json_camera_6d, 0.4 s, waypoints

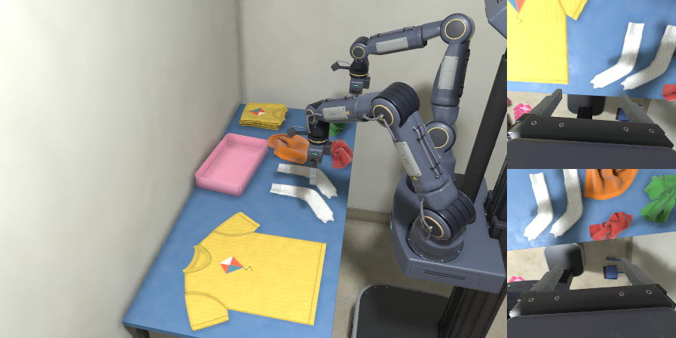R 387 -246 1715, 3 80 60, 27 -58 77, 110. L 210 4 1515, 3 80 60, 27 -58 77, 110. Base. Camera 1159, -3 -80 -60
{"right": {"position": [0.387, -0.246, 1.715], "rotation": [-0.963, -0.137, 0.231, 0.267, -0.584, 0.766], "gripper": 0.110}, "left": {"position": [0.210, 0.004, 1.515], "rotation": [-0.963, -0.137, 0.231, 0.267, -0.585, 0.766], "gripper": 0.110}, "base": [0.000, 0.000, 0.000]}

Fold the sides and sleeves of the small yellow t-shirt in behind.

{"right": {"position": [0.383, -0.245, 1.713], "rotation": [-0.963, -0.136, 0.231, 0.266, -0.585, 0.766], "gripper": 0.110}, "left": {"position": [0.207, 0.007, 1.514], "rotation": [-0.963, -0.136, 0.231, 0.266, -0.586, 0.766], "gripper": 0.110}, "base": [0.054, 0.057, -0.030]}
